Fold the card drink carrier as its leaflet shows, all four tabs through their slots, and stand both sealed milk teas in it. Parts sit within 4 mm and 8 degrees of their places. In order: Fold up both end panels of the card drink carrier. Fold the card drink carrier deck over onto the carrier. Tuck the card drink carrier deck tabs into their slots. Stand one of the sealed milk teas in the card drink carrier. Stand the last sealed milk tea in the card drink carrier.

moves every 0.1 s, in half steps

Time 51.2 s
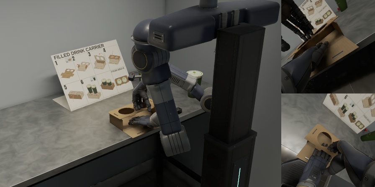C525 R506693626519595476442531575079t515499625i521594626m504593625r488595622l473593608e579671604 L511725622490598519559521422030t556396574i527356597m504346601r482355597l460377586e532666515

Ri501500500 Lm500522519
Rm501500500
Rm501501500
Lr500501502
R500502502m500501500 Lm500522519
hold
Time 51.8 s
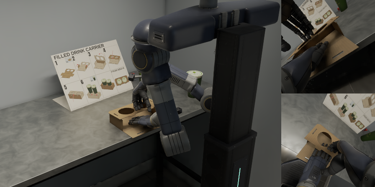C525 R506693626519595476442531575079t515499625i521594626m505593625r488595622l473594608e579671604 L511725622490598519559521422030t556396574i527356597m504346601r482354597l460377586e532666515

Rm499502500 Lm500523519
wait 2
R500506500
R500512500
R500514500m500502500 Lr500501500
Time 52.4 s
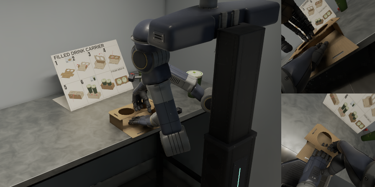C525 R506694626519595476442531575079t515499625i521594626m504594625r488595622l473594608e580672604 L511725622490598519559521422030t556396574i527357597m504347602r482355598l460377586e532666515

R500516500i499501500
R500514500
R502514500
Ri500503499m500503500 Lr501502501
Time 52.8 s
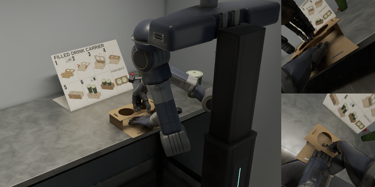C525 R506695626517596477441529576078t515499625i521592626m504593625r488595622l473594607e581672604 L511725622490598519559521422030t556396574i527357597m504347602r482355597l460377586e532666515

Ri500504499
Lr500501500
Ri500505500 Lr500498498
Rm500504501 L503518492491498493500
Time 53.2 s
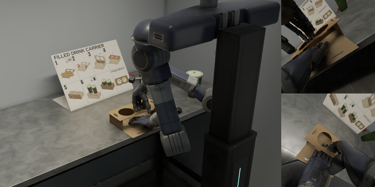C525 R506695626517596477441529576078t515499625i521592626m504593625r488595622l473594607e581672604 L511725622490598519559521422030t556396574i527357597m504347602r483355596l460377586e532666515

L504504496500498500500r500500502
Ri501506499 L506490499509498505500m500522519r500502503
Rm501505500 L516484484506498503500m500520516r500501502
R502510500498500496500i501508499 L530486463502498500500m500516511
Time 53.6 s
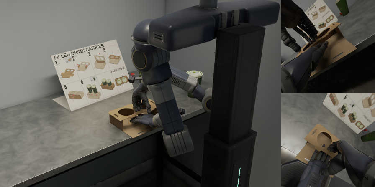C525 R506695626517596477441529576078t515499625i521592626m504593625r488595622l473594607e581672604 L513722620485596525559529425021t556396574i527357597m504363617r483355598l460377586e534664512

R495498509502500500500 L546490441498500498500m500509506
R486486520506500503500i500508499m500506501 L554492424494502497500m500505503
R477486531507500505500i500502499m500502500 L548496419492510497500m500499500
R472496537509500507500i500497500m499497500 L536500418494520499500m500497498
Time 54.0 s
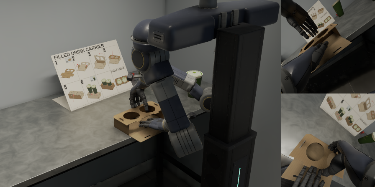C525 R502693632515597481441524577084t515499625i521598625m505598626r488595622l473594607e579671604 L524720605488597523555526421020t556396574i527357597m504365619r483355597l460377586e539656499

R468502540509498507500i500496501 L520504424494528501500m500496497
R470506537509500507500i500497501 L509508433496534502500m500492494
R473512535509500507500 L504508437496536502500m500493495
R479518530509500505500m500499500 L502508443496534502500m500491492
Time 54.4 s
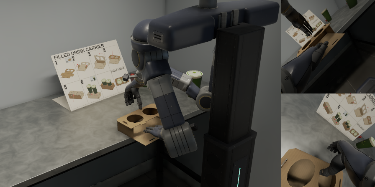C525 R495695640510599488439516578081t515499625i521595626m504595625r488595622l473594607e576671605 L526722590493597523532524409025t556396574i527357597m504356612r483355597l460377586e533647485

R488516517i500499500 L502506466498520500500m500493493
R496514504 L503502488498506500500m500493493
R498506504496500500500 Lm500494494
R497498508494500497500
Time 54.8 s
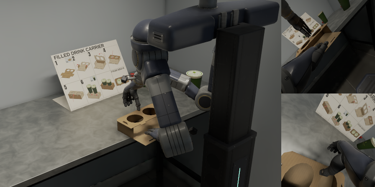C525 R493697642510599487439516578080t515499625i521594626m504594625r488595622l473594607e575670606 L527722587494597522527523407029t556396574i527357597m504347603r483355597l460377586e529644482

R493494511489500493500
R491494513487500489500 Lm500499499
R491494513487500489500 Lm500499499
R493494511487500491500 Lm500499498
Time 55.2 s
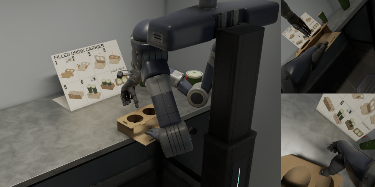C525 R491696644517596478441528576080t515499625i521594626m504594625r488595622l473594607e567668608 L526722588494597522527523407030t556396574i527357597m504345601r483355597l460377586e529644482

R495496509491500493500
R499498506495500494500
R500498502498500498500 Lm500499498
Lm500499498
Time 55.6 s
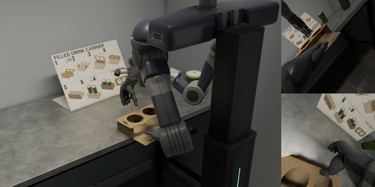C525 R491696646520594474442533574080t515499625i521594626m504594625r488595622l473594607e563666610 L527722588494597522527523407028t556396574i527357597m504349605r483355597l460377586e529644482

Lm500498497
hold
Lm500497496
hold
R504498498
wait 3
